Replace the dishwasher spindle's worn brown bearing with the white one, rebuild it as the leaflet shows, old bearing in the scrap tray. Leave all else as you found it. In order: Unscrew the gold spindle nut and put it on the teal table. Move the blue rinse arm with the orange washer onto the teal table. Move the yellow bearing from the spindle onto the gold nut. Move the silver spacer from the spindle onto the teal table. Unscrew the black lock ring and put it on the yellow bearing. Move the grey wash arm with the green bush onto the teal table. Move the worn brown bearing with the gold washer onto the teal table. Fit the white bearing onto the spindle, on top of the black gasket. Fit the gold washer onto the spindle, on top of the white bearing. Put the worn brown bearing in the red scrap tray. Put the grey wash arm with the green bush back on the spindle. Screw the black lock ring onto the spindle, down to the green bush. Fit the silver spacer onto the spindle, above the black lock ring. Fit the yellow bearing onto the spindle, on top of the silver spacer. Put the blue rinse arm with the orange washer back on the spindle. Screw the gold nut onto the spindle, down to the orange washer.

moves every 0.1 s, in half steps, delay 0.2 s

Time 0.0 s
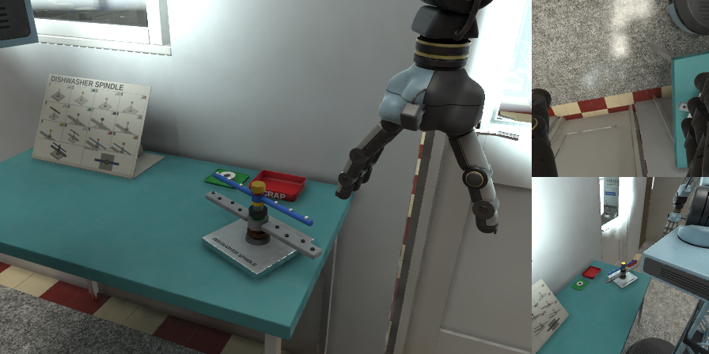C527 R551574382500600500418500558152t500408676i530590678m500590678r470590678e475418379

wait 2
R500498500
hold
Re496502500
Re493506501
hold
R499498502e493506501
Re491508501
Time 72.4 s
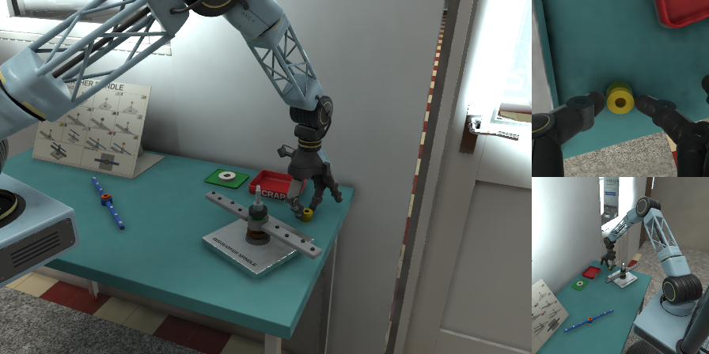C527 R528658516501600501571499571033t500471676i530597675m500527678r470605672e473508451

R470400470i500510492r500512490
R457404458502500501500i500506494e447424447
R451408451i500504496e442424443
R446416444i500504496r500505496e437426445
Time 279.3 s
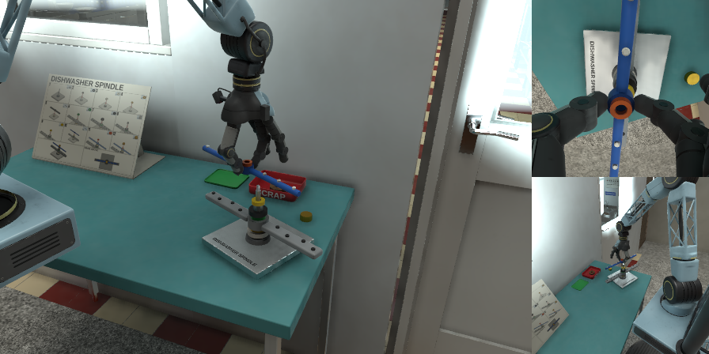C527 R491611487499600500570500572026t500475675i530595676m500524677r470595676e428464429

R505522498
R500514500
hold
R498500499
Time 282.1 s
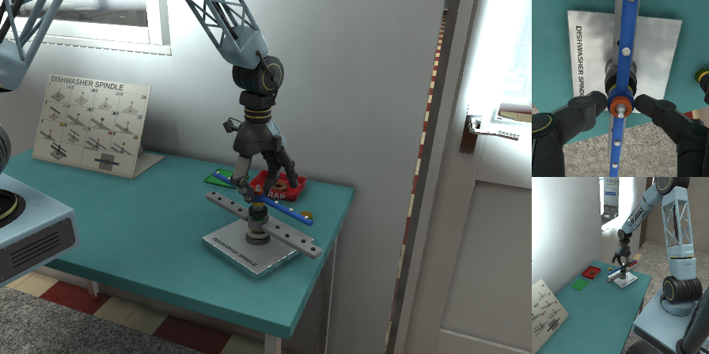C527 R496627484500600500568500573030t500473676i530595676m500526677r470595676e440471433

R508444506i500515492r500515492
R518454514500498500500t500497500i500517491r500517491
R532470531499496502500i500516490m500501500r500516490
R548488546499492502500i500514490r500514490
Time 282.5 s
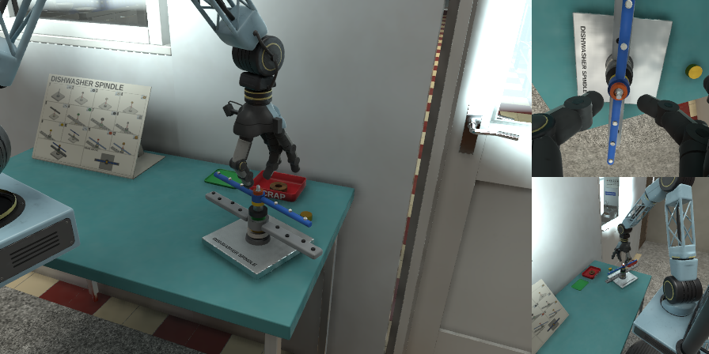C527 R497617485500600500568500573038t500468676i530603673m500530678r470603673e434468430

R564510560500490500500i500512491r500512491
R569528567500488500500i500510492r500510492
R569544567500488500500i500506495r500506495e578560536
R567556563501486498500
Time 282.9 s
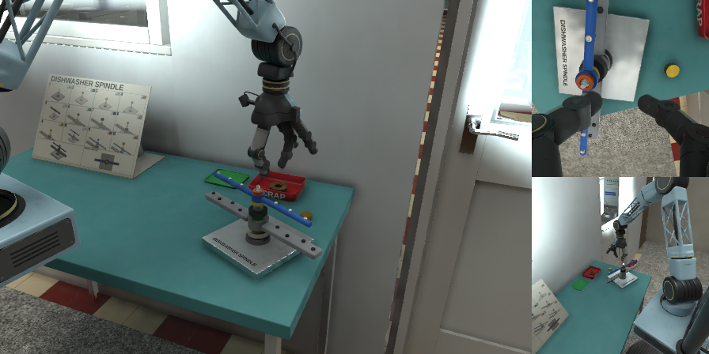C527 R507615495500600500564500577040t500467676i530621661m500530678r470620661e440471434

R561568556501486498500i500503497
R553576553501486498500i500502498
R546582546501488498500
R539584536502490496500
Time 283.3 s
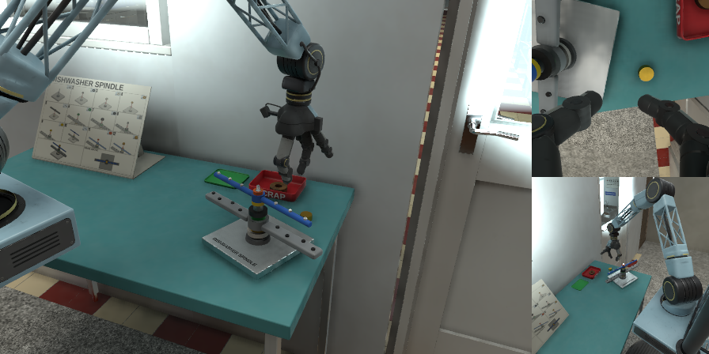C527 R519625506499600499557501582040t500467676i530624658m500530678r470625657e455485442

R528574525503494497500i500503497
R520562519503496499500
R513542510501498498500
R506528507501498498500
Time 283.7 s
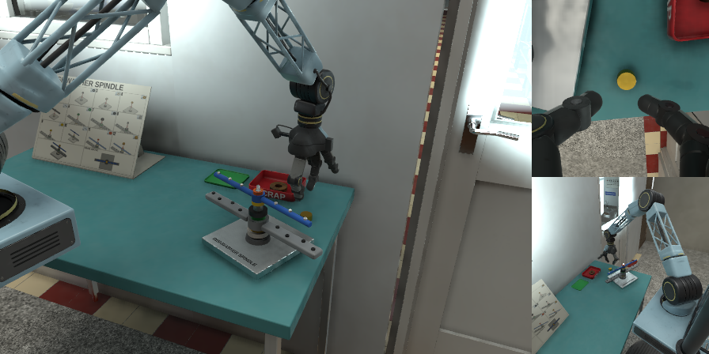C527 R527643514499600500551501586040t500467676i530623659m500531678r470625657e466498449

R501512503
R500504500
hold
hold
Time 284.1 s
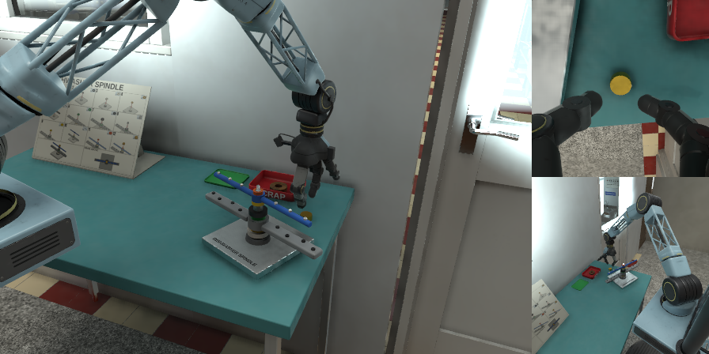C527 R528648516499600500550500586040t500467676i530623659m500531678r470625657e469503452

R500508500
R500518500
R499534502
R499544502
R500550500e518530508
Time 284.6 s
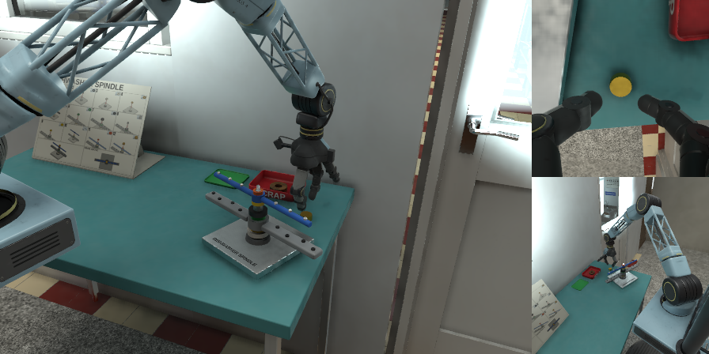C527 R528650516500600500550500586040t500467676i530623659m500531678r470625657e470504452

R501546498e517528505
R499534497
R498520499
hold
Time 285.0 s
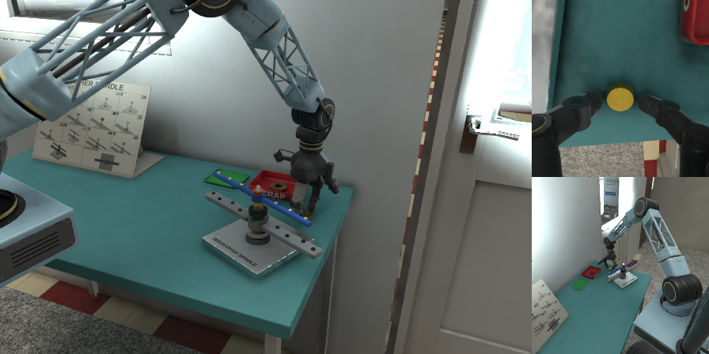C527 R529660516499600500551500586040t500467676i530623659m500531678r470625657e473510454

R500504500
hold
Rm500501501
hold
Rt500503500i500502498m500498500
Rt500504500m500496500
hold
Rt500504500m500496500
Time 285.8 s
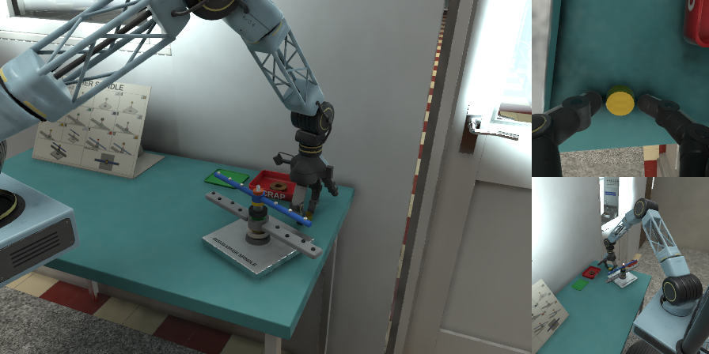C527 R528661516500600500550500586040t500467676i530623659m500530678r470625657e474511454

R499504502t500504500m500496500
Rt500504500m500496500
Rt500504500m500496500
Rt500505500m500501500
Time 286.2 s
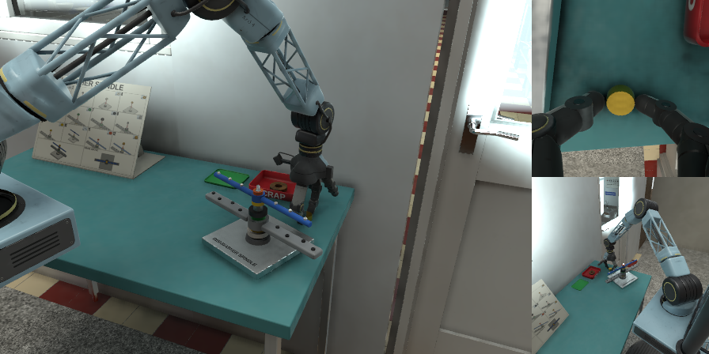C527 R528661516500600500551500586034t500470676i530622660m500527678r470625657e474511455

Rt500502499m500496499
Rt500507498i500499500m500489497r500497503
R500504500t500511496i500495504m500481493r500492506
Rt500512496i500492506r500491508
R500500500t500512496i500494505m500482494r500492506
R500498500i500496503r500492506
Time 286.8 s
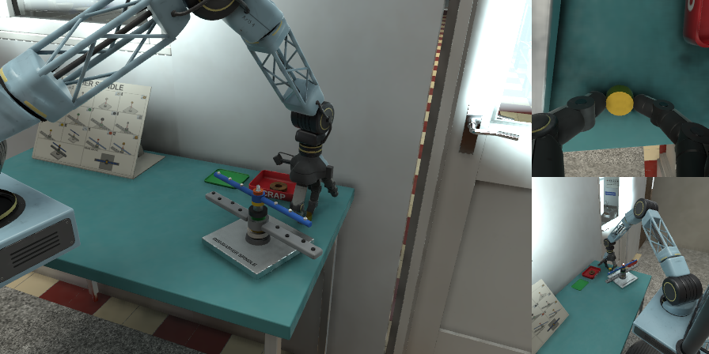C527 R528661516500600500550500586028t500472675i530617663m500524677r470622660e474511455

R500494500i500498501r500492506
R500490500r500492505
R500482500r500492505
R500476500i500496502r500495503
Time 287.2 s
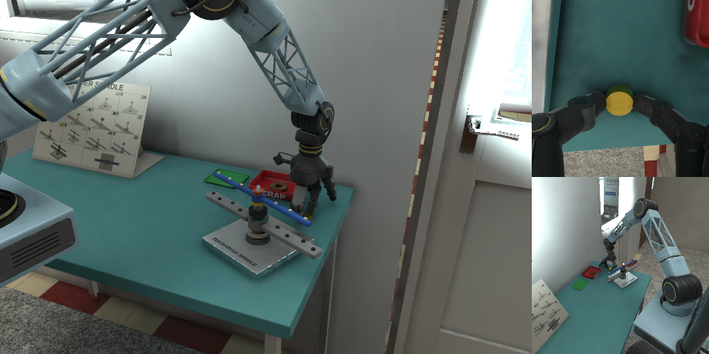C527 R528661516499600500550500586027t500473675i530610669m500523677r470612668e474511454

R498472499i500494503r500494503
R500472500
R500478500i500494503
Ri500494503r500496502
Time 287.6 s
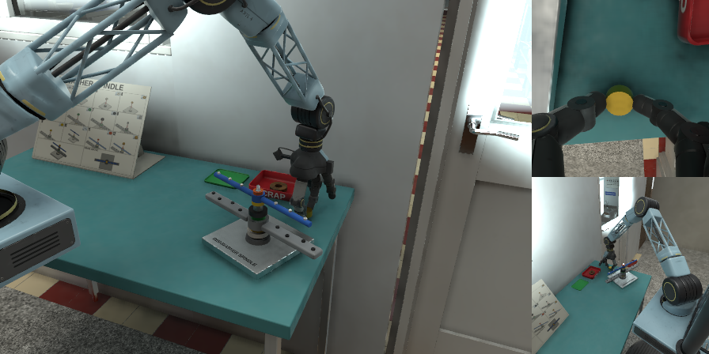C527 R528657516500600500550500586027t500473675i530605671m500523677r470604672e472508453

hold
Ri500495502r500496502
hold
R500496500
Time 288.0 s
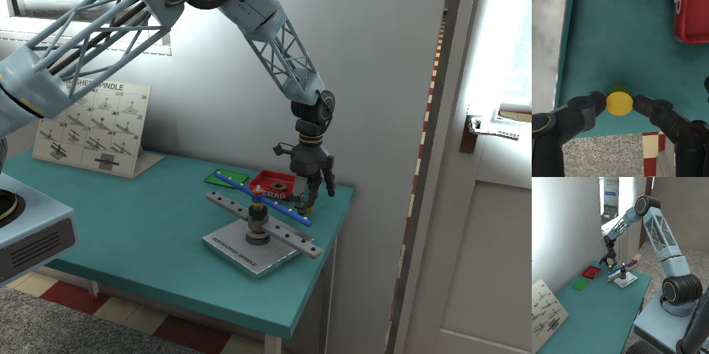C527 R528654516500600500550500586027t500473675i530599674m500523677r470599674e471507453

R498488499
R497476497500496500500
R492460492500486500500
R491450492500476500500
R489444489500470500500
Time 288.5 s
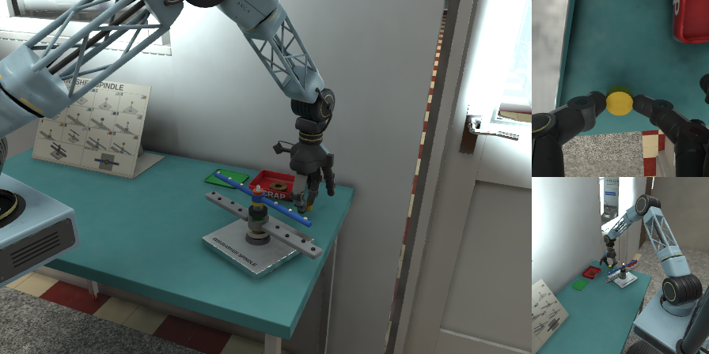C527 R528653516500600500550500586027t500473675i530595676m500523677r470596676e471505452

R488442488500464500500
R488444488500462500500
R488446486499462502500
R486452487499462502500
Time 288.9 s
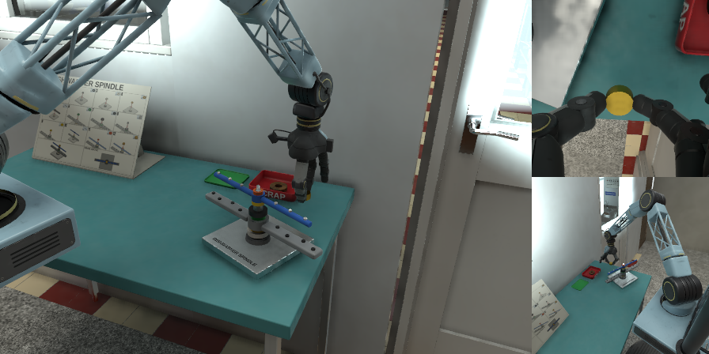C527 R526641514500600500531500595027t500473675i530595676m500523677r470596676e467498446

R486454487499462502500e490478463
R486456487500462500500e490480463
R487456486500462500500e489480465
R485458485500462500500
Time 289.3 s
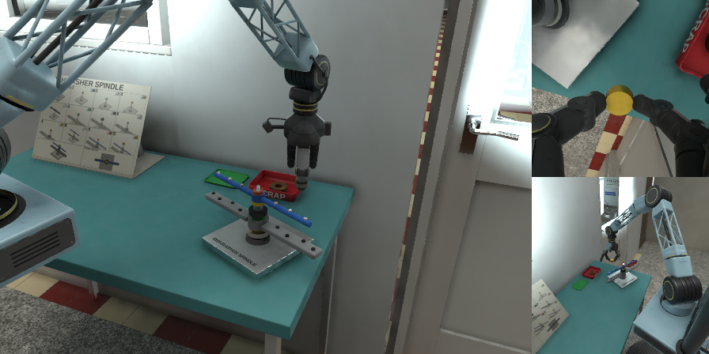C527 R523631511500600500504500600027t500473675i530595676m500523677r470596676e464493439

R485460485499462502500
R483462484499462502500
R484464482499462502500
R482464481500462500500
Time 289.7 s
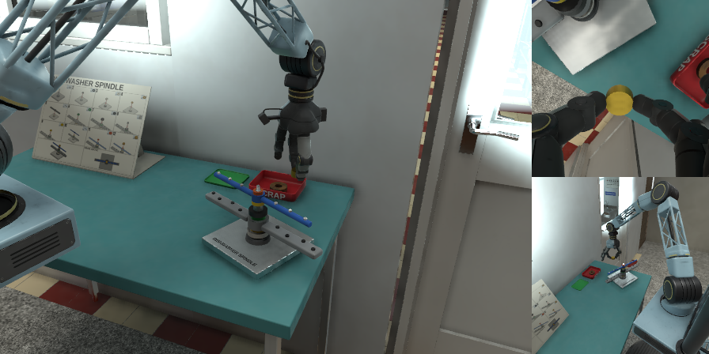C527 R520623508500600500477500597027t500473675i530595676m500523677r470596676e462488432

R482464481500462500500
R480466481500462500500
R478466480500462500500
R477468477499462502500
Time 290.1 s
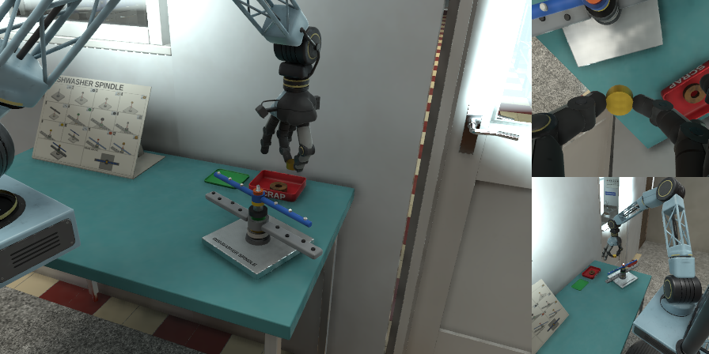C527 R517616504500600500451500587027t500473675i530595676m500523677r470596676e458484426

R475468476499462502500
R474472474499462502500
R471474472500462500500
R468476469500462500500e480482461
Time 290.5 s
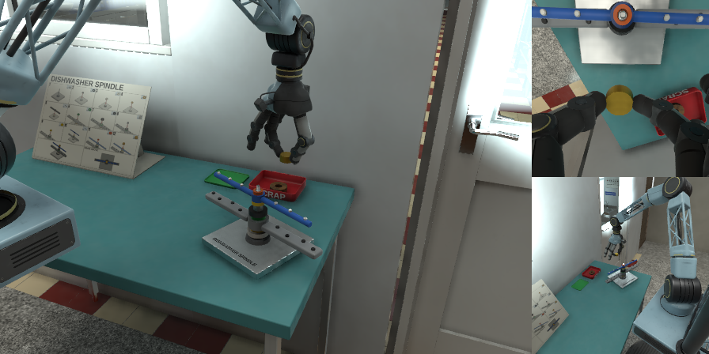C527 R513610500500600500432500573027t500473675i530595676m500523677r470596676e454480420

R466480468500462500500
R464488463499462502500
R462498462499462502500
R462514462499462502500
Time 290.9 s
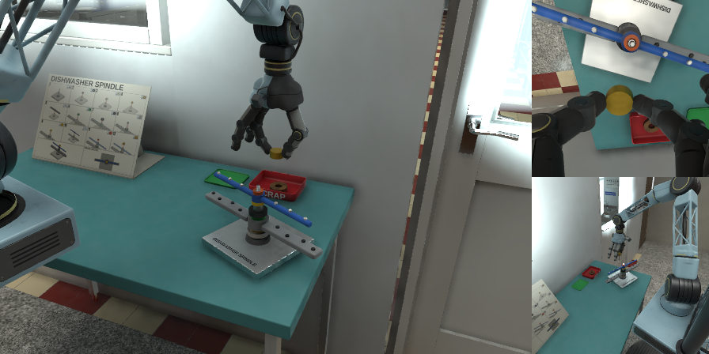C527 R507605495500600500415500552027t500473675i530595676m500523677r470596676e449475412

R463530465500466500500
R473544476500476500500
R483550484499486502500
R493544495499494502500
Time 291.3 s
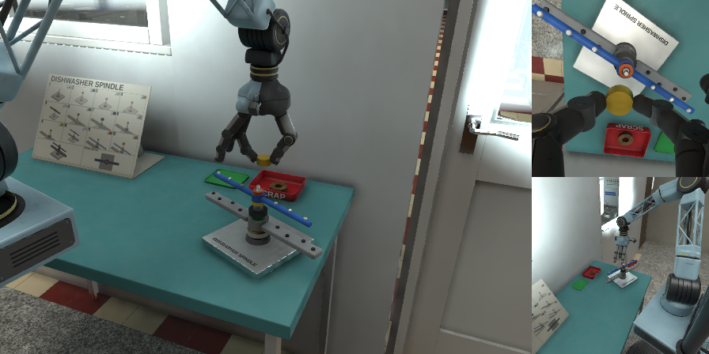C527 R498607486500600500403500525027t500473675i530595676m500523677r470596676e445473406

R499530497
R498512499
R498504499500500500500
hold
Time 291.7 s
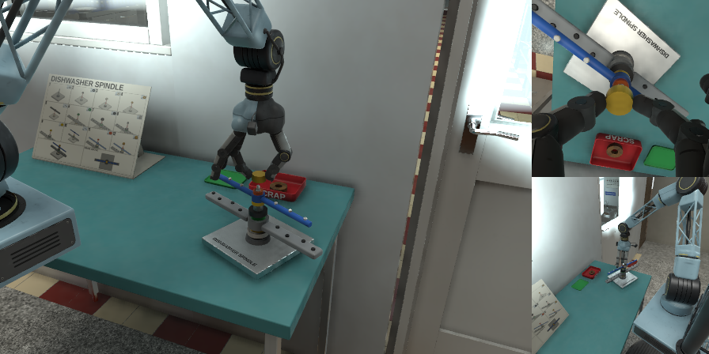C527 R496616484500600500402500518027t500473675i530595676m500523677r470596676e449476406

hold
R500498500
R500502500
R500510500
R500516500
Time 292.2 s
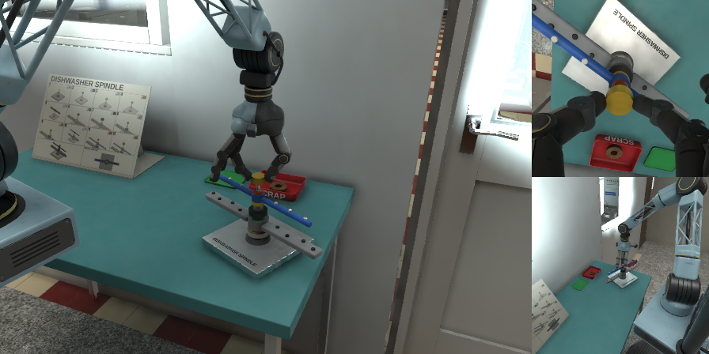C527 R496616484500600500402500518027t500473675i530595676m500523677r470596676e449476406

R500516500
R499514502
R499512502
R500510500
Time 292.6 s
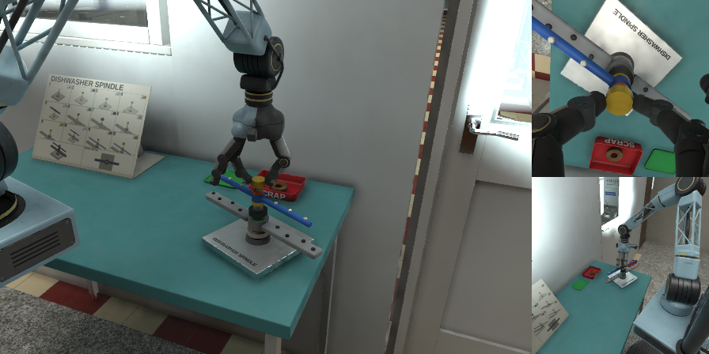C527 R496619484500600500402500518027t500473675i530595676m500523677r470596676e451477406

hold
hold
R500502500500512500500t500516495m500474490r500499500
R500502500500526500500t500518494m500473488
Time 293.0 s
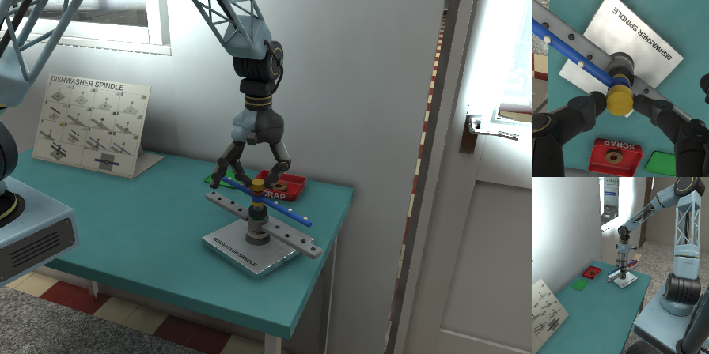C527 R496621484500600500402500518027t500473675i530595676m500523678r470596676e452478407

R500500500500544500500m500472488r500499500
R500500500500562500500i500499500
R501502498500582500500e478486530
R501502498500596500500
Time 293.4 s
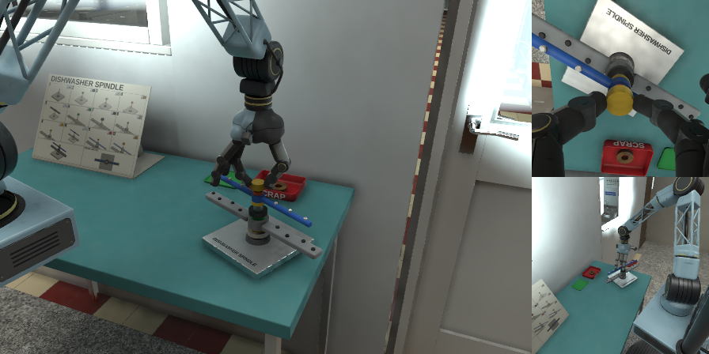C527 R496621484500600500406500534027t500473675i530595676m500523677r470595676e450476409

R501502498500602500500
R501500498500604500500
R500502500500604500500
R501502498500604500500e479488534
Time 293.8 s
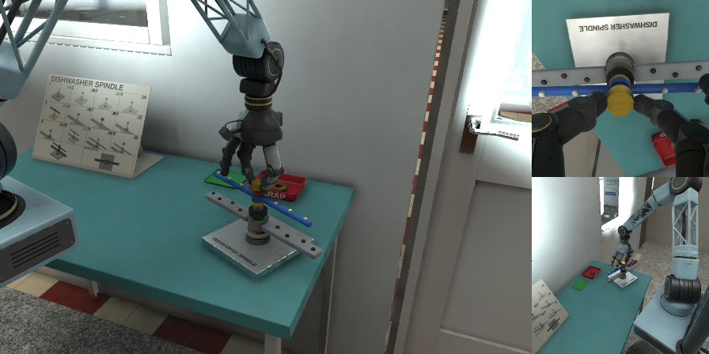C527 R496621484500600500444500583026t500474675i530594676m500523677r470595676e445473416

R499500497500604500500
R499502497500604500500
R499502497500602500500
R498502499500602500500
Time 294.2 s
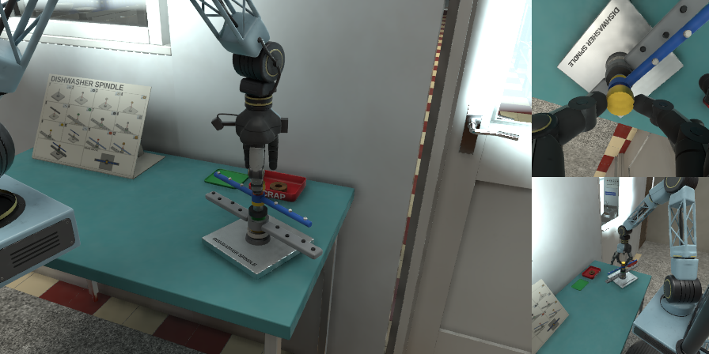C527 R496621484500600500515500599026t500474675i530594676m500523677r470595676e440470424

R499502497500604500500
R498500499500604500500e484496528
R498502499500602500500
R499502497500602500500
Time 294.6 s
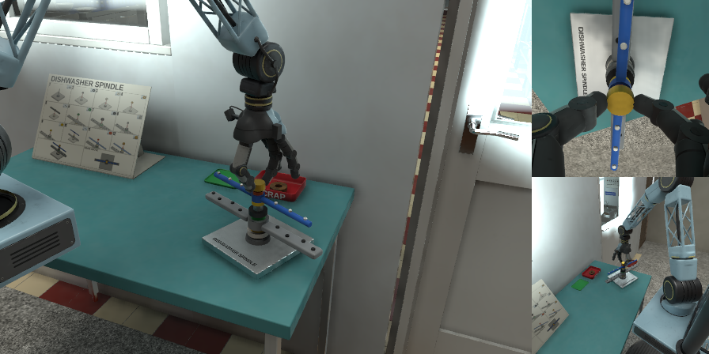C527 R496621484500600500571500570026t500474675i530594676m500524677r470595676e435468431

R498502499500602500500
R498502499500602500500
R498502499500600500500
R498502499498598499500
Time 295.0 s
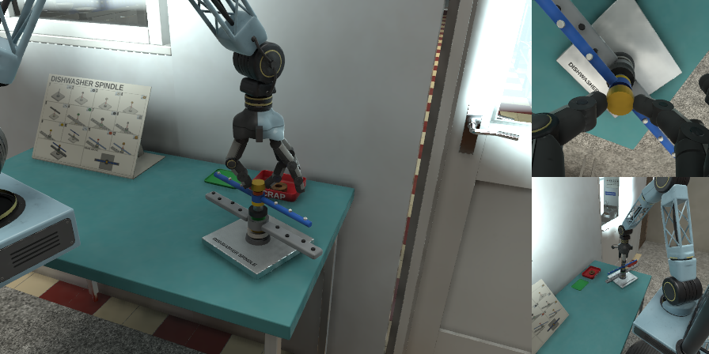C527 R496621484500600501600500505026t500474675i530594676m500523677r470595676e432468437

R498502499498598499500
R500502500500598500500e487500525
R498502499500598500500
R500502500500598500500
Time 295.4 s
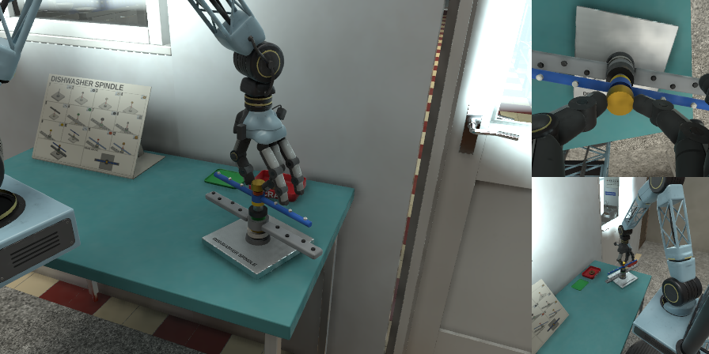C527 R496621484500600500579500439026t500474675i530594676m500523677r470595676e428467444

R500502500498598499500
R500502500498600499500
R500502500500600500500
R500502500500584500500e489504521
